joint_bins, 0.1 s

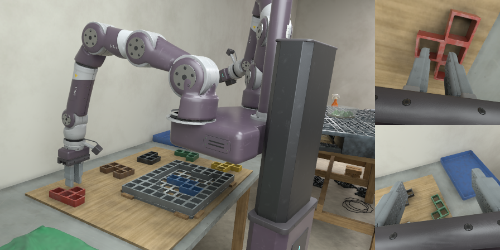R joints 44 -19 37 143 139 51 3, 373 -333 421, 90 -17 -39, -10 -98 17, 94. L joints 14 68 3 93 1 14 0, 476 289 70, 4 1 -100, -25 97 0, 25. Torso joints 819. Base. Camera -408 768 496, 62 -75 -21, -76 -65 8

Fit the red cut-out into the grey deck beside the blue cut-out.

128 128 128 128 128 128 128 255 129 131 127 123 127 133 126 68 128 128 128 128
